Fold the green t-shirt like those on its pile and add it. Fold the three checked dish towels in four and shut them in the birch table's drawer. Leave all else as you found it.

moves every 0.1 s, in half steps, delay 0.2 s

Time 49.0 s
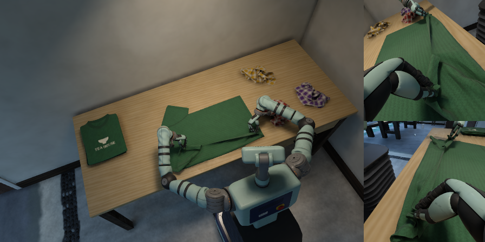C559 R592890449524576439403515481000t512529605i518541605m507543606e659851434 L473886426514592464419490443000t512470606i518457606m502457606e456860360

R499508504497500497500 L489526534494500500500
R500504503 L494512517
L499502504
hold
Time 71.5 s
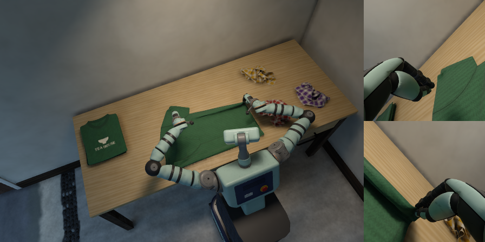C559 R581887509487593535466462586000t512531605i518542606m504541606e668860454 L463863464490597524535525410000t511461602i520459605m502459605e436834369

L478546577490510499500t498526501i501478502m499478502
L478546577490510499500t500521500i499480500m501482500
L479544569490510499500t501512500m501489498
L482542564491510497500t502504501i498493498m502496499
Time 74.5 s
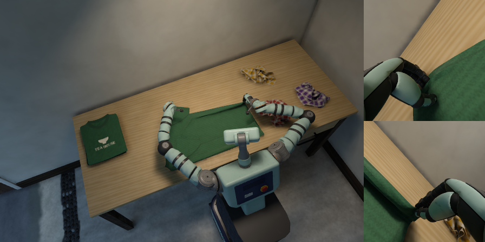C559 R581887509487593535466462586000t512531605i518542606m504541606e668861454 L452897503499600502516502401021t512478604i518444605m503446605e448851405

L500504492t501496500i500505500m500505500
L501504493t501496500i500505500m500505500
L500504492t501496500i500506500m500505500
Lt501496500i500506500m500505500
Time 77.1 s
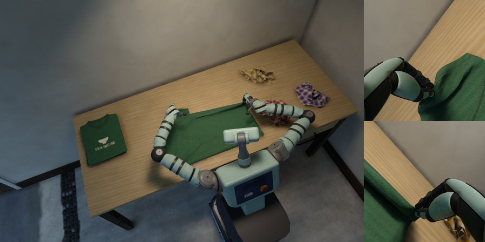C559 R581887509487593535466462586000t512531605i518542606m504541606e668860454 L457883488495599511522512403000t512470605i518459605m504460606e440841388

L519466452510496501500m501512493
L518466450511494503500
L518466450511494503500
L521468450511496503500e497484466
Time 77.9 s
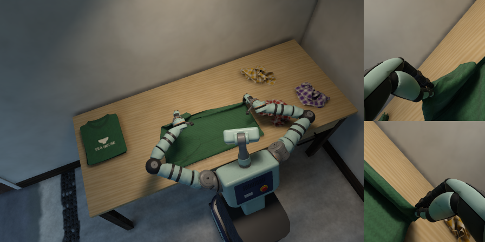C559 R581887509487593535466462586000t512531605i518542606m504541606e668861454 L465869467490596527528529408000t512470605i518459605m503460606e436835369

hold
hold
hold
L500496497
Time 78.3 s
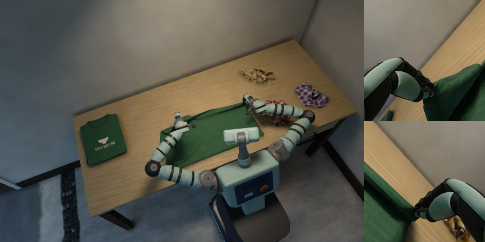C559 R581887509487593535466462586000t512531605i518542606m504541606e668861454 L466867465488595529528531409000t512470605i518459605m503460606e436835368

hold
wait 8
R499496501 L499498501 B498500500
R497496506 L499496504 B497500500
R499496507 L497496506 B495500500
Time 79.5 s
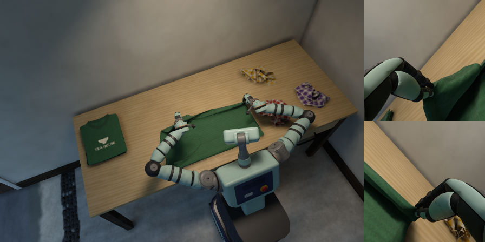C559 R581887509487593535466462586000t512531605i518542606m504541606e668861454 L466868465489595528529531409000t512470605i518459605m503460606e436835368

R497498509 L496496510 B493500500
R494498511 L496496513 B491500500
R494496517 L493496516 B490500500
R493496518 L493496518 B489500500
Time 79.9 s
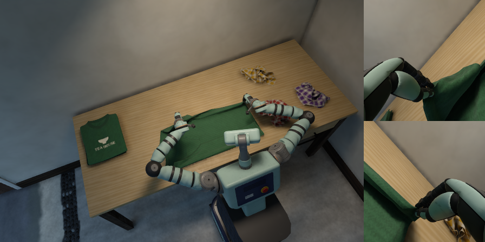C559 R581887509487593535466463586000t512531605i518542606m504541606e667862452 L466867465489595528528530409000t512470605i518459605m503460606e437835367

R492496520 L493496521 B488500500
R492496523 L492496523 B487500500
R490496524 L490496524 B486501500
R492496526 L490498524 B485501500
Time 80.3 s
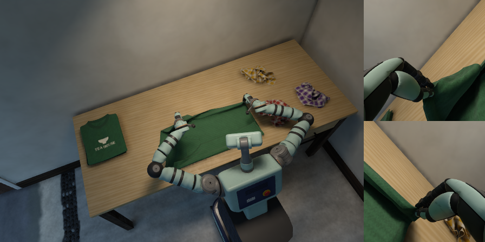C559 R581887509487593535466463586000t512531605i518542606m504541606e666865450 L466867465489595528528530409000t512470605i518459605m503460606e440836366

R489496526 L489498526 B484500500
R490496527 L490496527 B484500500
R492496528 L492496528 B484500500
R490496527 L490496527 B484500499
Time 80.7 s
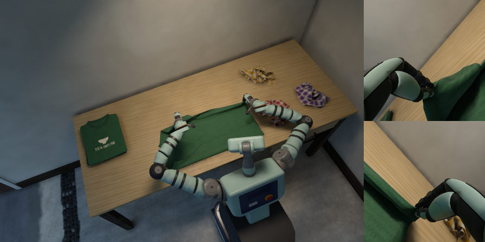C559 R581887509487593535466463586000t512531605i518542606m504541606e665867447 L466867465489595528528530409000t512470605i518459605m503460606e443837364

R489498526 L489498526 B484500500
R490496524 L489498526 B484500500
R490494524 L490496524 B485500500
R492496523 L492496523 B486500500
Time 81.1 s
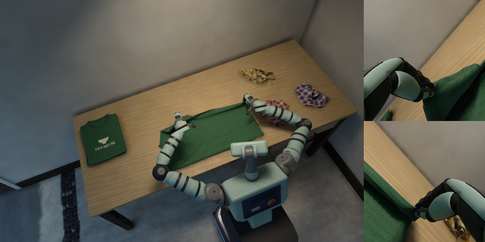C559 R582887509487593535466463586000t512531605i518542606m504541606e663869443 L466867465489595528528530409000t512470605i518459605m503460606e447838362

R493498521 L493498521 B487500500
R492498520 L493498521e509500520 B488501500
R493496518 L494496517 B489501500
R493496513 L494496514 B491500500
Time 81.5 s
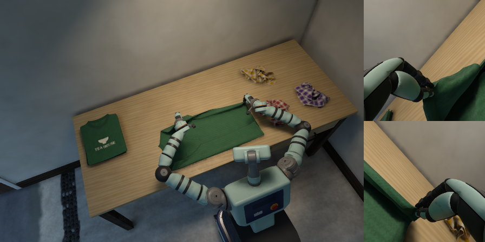C559 R582887509487593535466463586000t512531605i518542606m504541606e661870439 L467868465489595528528530409000t512470605i518459605m503460606e451838361

R496496510 L494498511 B492500500
R499496510 L499496510 B494500500
R497496506 L499496504 B496500500
R497496503 L499496501 B498500500
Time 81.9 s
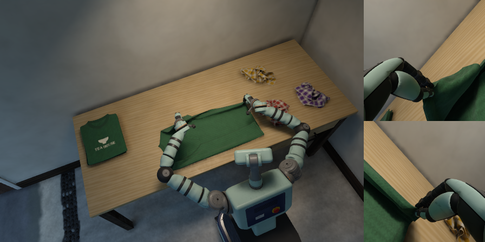C559 R582887508487593535466463586000t512531605i518542606m504541606e660871437 L467867465489595528528530409000t512470605i518459605m503460606e453838360

hold
hold
hold
R503496497
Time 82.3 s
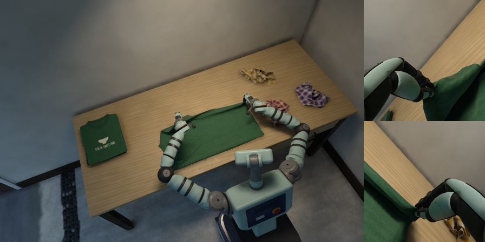C559 R582887509487593535466463586000t512531605i518542606m504541606e660871437 L467868465489595528528531409000t512470605i518459605m503460606e453838360

hold
hold
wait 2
R501500493506500503500 L508510474506500503500
R503502486510500504500 L517522452511498503500
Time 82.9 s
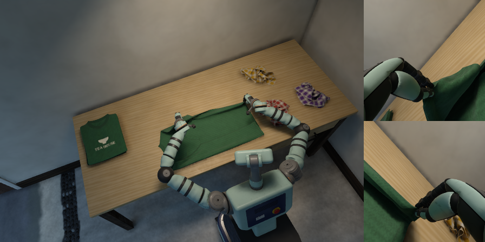C559 R582887509487593535466462586000t512531605i518542606m504541606e660871437 L467867465489595529528531409000t512470605i518459605m503460606e453838360

R503502480513500504500 L519524446514498503500
R503504483513500504500 L518526448513498504500
R504506484511500506500 L517528449510498504500
R504504484511500506500 L517528452511498503500
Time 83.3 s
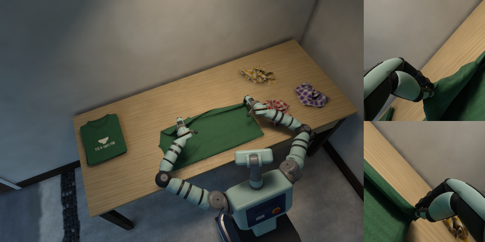C559 R582888506484589542467455583000t512531605i518542606m504541606e663874435 L470872456486592536529539413000t512470605i518459605m503460606e449841351

R504504484511500506500 L518528453511498503500
R506504486511500506500 L517528455510496501500
R504504487510500504500 L517528457509498503500
R504506487510500504500 L517528460509498503500
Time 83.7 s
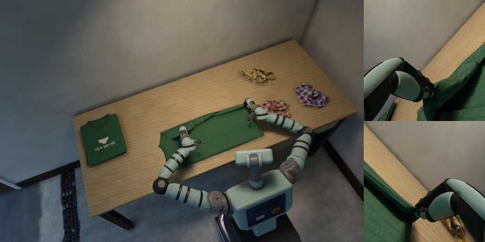C559 R583890503481585549469447579000t512531605i518542606m504541606e667877432 L473879446483588544529547417000t512470605i518459605m503460606e446844344

R506506486510500504500 L515528462509498503500
R506506486511500503500 L514528463509498503500e496508490
R506506486510500504500 L514528463507498501500e499512496
R504506487509500503500 L514526466507498501500e496516496
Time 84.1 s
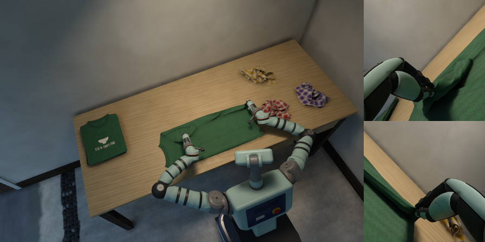C559 R584891501478580556471440575000t512531605i518542605m504541606e669880429 L476886438480584550529554421000t512470605i518459605m503460606e445846340

R503504491 L508516480506498500500
R500498497501500501500
R501496499
hold
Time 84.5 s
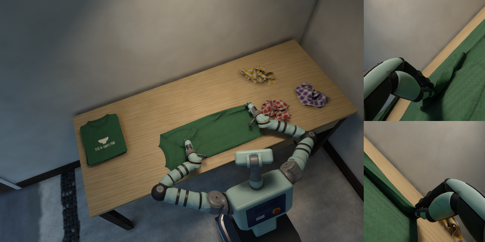C559 R585892499477577560472436572000t512531605i518542605m504541606e671882428 L479890432479582554530558424000t512470605i518459605m503460606e444848339

hold
hold
hold
R503498494499500499500 L504500490496500499500
R504498490497500497500 L507502482491500497500
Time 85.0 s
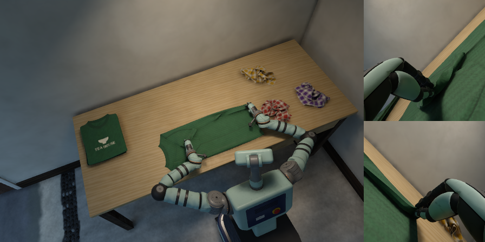C559 R585892500476577559472436572000t512531605i518542605m504541606e671882428 L479890432479582553530557424000t512470605i518459605m503460606e444848339

R503498489494500497500 L508502480490500496500
R503498489493500499500 L507502482490500496500
R504500490494500497500 L507502482490500496500
R504498493496500499500 L507502482490500496500
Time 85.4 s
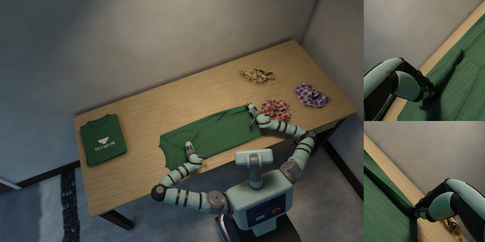C559 R585893498478579556471439574000t512531605i518542605m504541606e671880428 L480892429481586548532551420000t512470605i518459605m503460606e444847337

R503496494
hold
hold
hold
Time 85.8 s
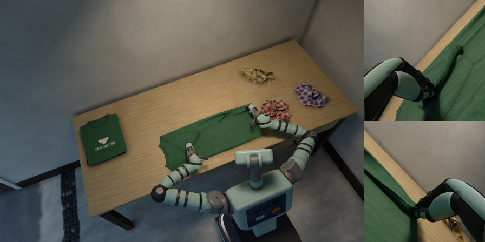C559 R586893497478581555471441575000t512531605i518542605m504541606e672880428 L481892426483588544533547418000t512470605i518459605m503460606e444847336

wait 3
R500496497499500499500t505532483i497478488m500489493 L501496496499500501500t505468484i497520489m501511493
Rt503520491i498489495m500498497 L501496496497500500500t503480491i498509495m500502496
R501496499499500499500t501500498i500507500m499510499 Lt501499498i500491501m500489499
R503494497499500499500t501488500i500516501m499515500 L501494496499500499500t501511499i500483500m500484500
R501492496496500499500t502486500i502517500m500513499 L503492494496500499500t502514500i502482500m501487500
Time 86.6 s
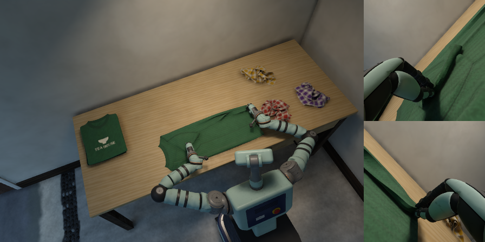C559 R586893497479581554470442576000t511531605i516543606m504542605e672879428 L481892426483589543533546417000t511469605i516458605m503458605e444846336

R500490494491500497500i501513499m500512500 L503490494494500497500m501488500
R503492494490500496500t500495500i500505499m500506500 L501492496494500497500t500505501i500495500m500494500
R501490496490500496500i500501500m500503501 L501490496493500499500m500497500
R499482504486500494500 L500484503487500496500
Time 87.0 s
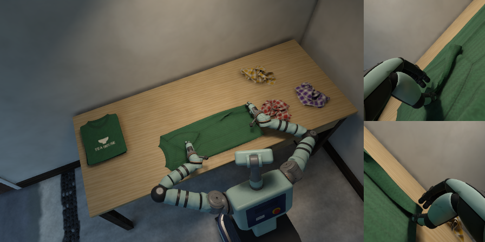C559 R586892496480584550469446578027t513519604i518560605m504558605e672877429 L481891425484590540533543416027t513481604i518440605m504441605e444845336

R496474513480500492500 L496476510484500493500
R494472514477500492500 L494474514482500493500
R494472514477500492500 L494474514482500493500
R492476520477500492500 L493478518483500492500
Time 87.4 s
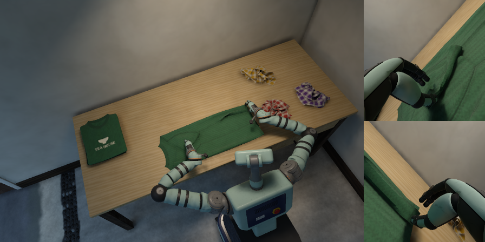C559 R586889497485591539467458584029t513518605i518560606m504560605e668872432 L481888426488594531535533412029t513481605i517440605m504440605e445842337

R490480524479500490500 L492482523484500493500
R489484526480500492500 L490484527486500494500
R490484524482500493500 L489486526487500496500
R494488514489500494500 L494488514
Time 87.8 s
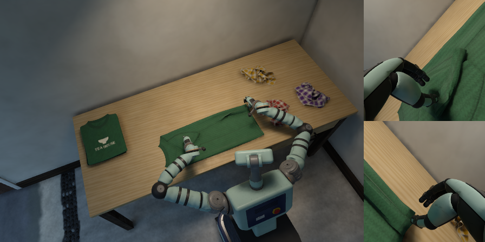C559 R584885502491597523464475590029t512518605i518560606m504560605e659868437 L479885431493598518536519409029t513481605i517440605m504440605e446840342

L499494501499500499500
hold
R500496497501500501500
L501496499
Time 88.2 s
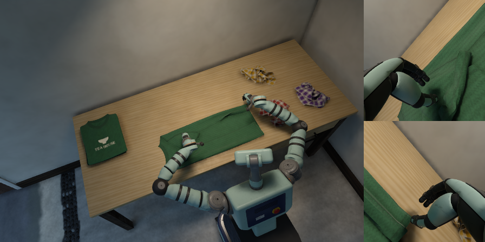C559 R583884505494599516464483592029t512518605i518560606m504560605e655866439 L478883434495599513536514408029t513481605i517440605m504440605e447840343

R497500500499500499500 L497498503499498499500
R480508509490500496500 L483508520491490497500
R462518519482500493500 L469518534486480494500e513502549
R462524519480500492500 L472522534484476493500e515500551
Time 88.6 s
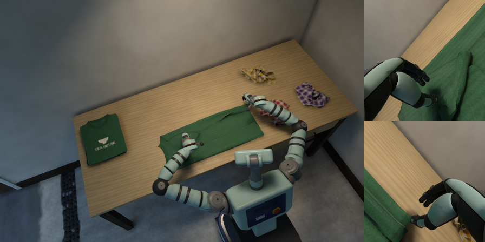C559 R582884505495599515464484592029t512518605i518560606m504560605e652867440 L477884435496599512538512408029t513481605i517440605m504440605e447840346

R473526513482500493500 L482524524487476493500
R484530507 L490528513493480496500
R494530503499500499500 L497528506499486499500
R500522497 L503522497501490501500
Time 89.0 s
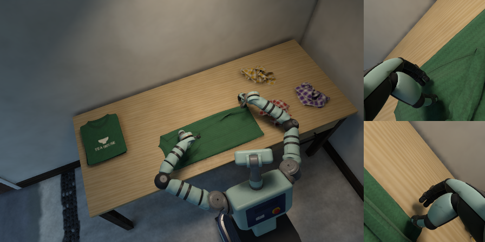C559 R575891509500600500463500593029t512518605i518560606m504560605e641867443 L472890441500600500553500416029t513481605i517440605m504440605e450841354

R503510491 L507510493501492501500
R508502480 L515502482
R512498467 L527498470
R517496457 L532496462
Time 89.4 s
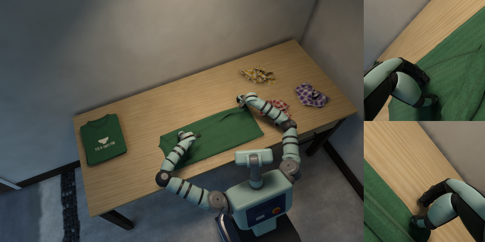C559 R575895508500600500463500593029t512519605i518560606m504560605e643869443 L473894441500600500560500420029t513481605i517440605m504440605e450842355

R518496456 L536496457
R517498457e531494491 L535498459
R517496460 L534498463
R515496462 L532498464
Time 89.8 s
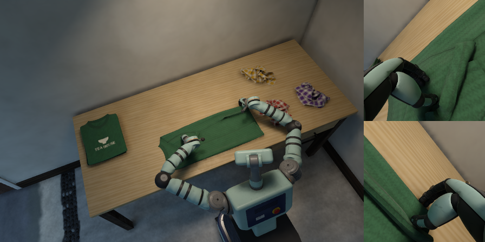C559 R578895499500600501463499593029t512519605i518560606m504560605e651869441 L480894432500600501560501420029t513481605i517440605m504440605e449840352

R515496462 L534496463
R514496463 L532496464
R512496465 L529496467
R512494467 L522494472496502499500
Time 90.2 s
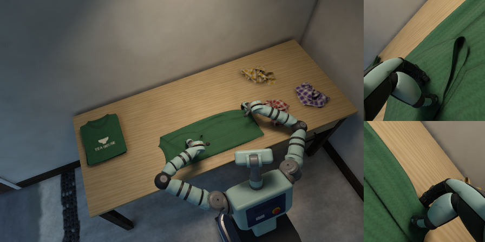C559 R581895491500600501463499593029t512519605i518560606m504560605e657867438 L487894425500600501559501420029t513481605i517440605m504440605e450839351

R511486472 L517486477494506497500
R510464476 L513468482494512497500
R508450480 L508454486494514497500
R504464487 L504466490494508497500
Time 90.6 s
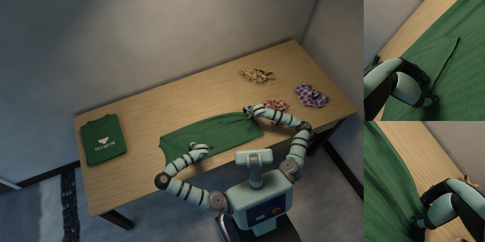C559 R584894485500600500463500593029t513519605i518560606m504560605e661864437 L492892419501600498557498418029t513481605i517440605m504440605e450837349

hold
R500496500
hold
hold
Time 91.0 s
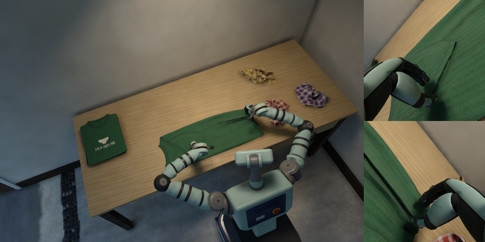C559 R584888483500600500463500593029t513519605i518560606m504560605e662862436 L492887418502600495552495415029t513481605i517440605m504440605e450835348

hold
hold
R500490497 L501490499
R501474496501500501500e497478494 L501474496501500501500e504484499
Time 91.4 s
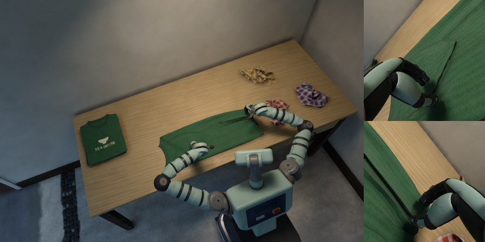C559 R584888483500600500463500593029t513519605i518560606m504560605e662862436 L492887418502600495552495415029t513481605i517440605m504440605e450835348

R503454494e498456487 L501456496e506466494
R504440493e494444486 L503442494503500500500e507458493
R501442496e490450487 L501444493e508462494
R499450499500500500500e489452489 L500450497e507462496
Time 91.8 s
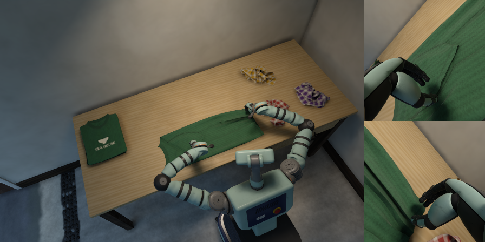C559 R585880483499600501463499593029t513519605i518560606m504560605e662852434 L493880418502600496553496415029t513481605i517440605m504440605e451828346

R499458501e490456487 L499458501e508462497
R500462500e490458487 L500462503e510462499
R500462500e490458487 L500460500e510462499
R499468499e489462489 L501466499500500500500e508468500
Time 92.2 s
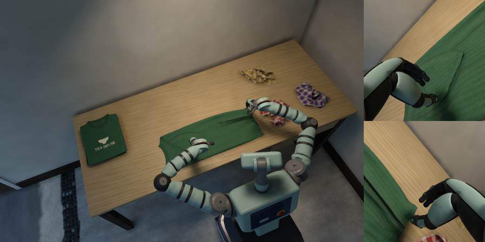C559 R585870483499600501463499593029t513519605i518560606m504560605e661841431 L493870417502600496552496415029t513481605i517440605m504440605e453819344

R499482499499500499500e489474492 L500482500e507480501
R500498500 L499498501499500499500e504500507
R499504501
L500498500
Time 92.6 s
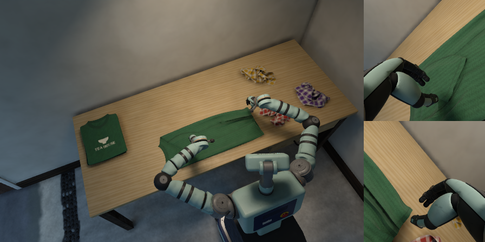C559 R584864483500600500463500593029t513519605i518560606m504560605e659835429 L493864418502600496552495415029t513481605i517440605m504440605e454814344

hold
hold
B501500498
B504500488
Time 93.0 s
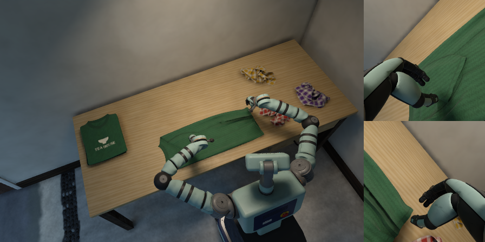C559 R584866483500600500463500593029t513519605i518560606m504560605e659836429 L492865418502600495552495415029t513481605i517440605m504440605e454815344

B509500472
B514500456
R503500503 B518499444
B521499437
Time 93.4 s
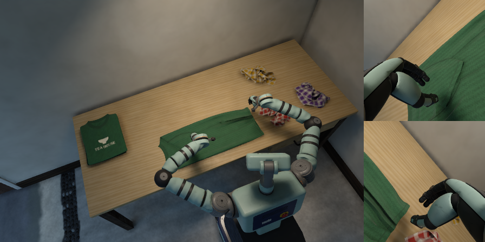C559 R593865485500600500469500595029t513519605i518560606m504560605e666836426 L498865425502600495547495412029t513481605i517440605m504440605e455815357

B521499436
B520499439
B517499447
B513500461
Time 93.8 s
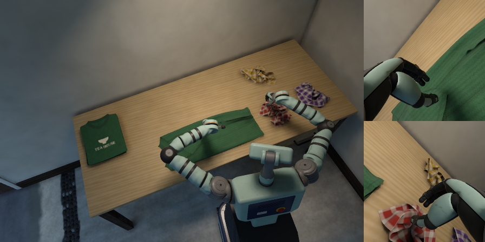C559 R623866490500600500487500599029t513519605i518560606m504560605e685836417 L518865449501600495530494405029t513481605i517440605m504440605e464814390

B507500478
hold
hold
hold
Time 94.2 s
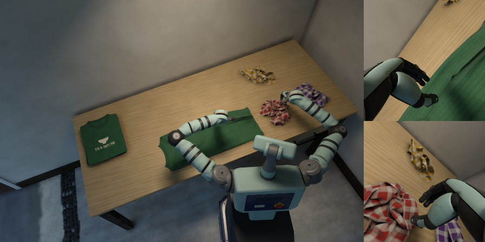C559 R640866490500600500497500600029t513519605i518560606m504560605e691835412 L531865460500600494520495402029t513481605i517440605m504440605e469814403

hold
hold
hold
hold
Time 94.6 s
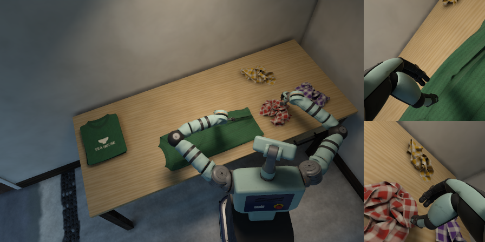C559 R639865489500600500497500600029t513519605i518560606m504560605e691836413 L531865459501600495520495402029t513481605i517440605m504440605e469814403

hold
R484496479500486500500t500496500i500504500m500504500 L516498510500508500500t500504500i500496500m500496500
R469498463500472500500t500493500i500507500m500507500 L533498527501516499500t500507500i500494500m500493500
R463500461500468500500t500494500 L540500531503520500500i500494500
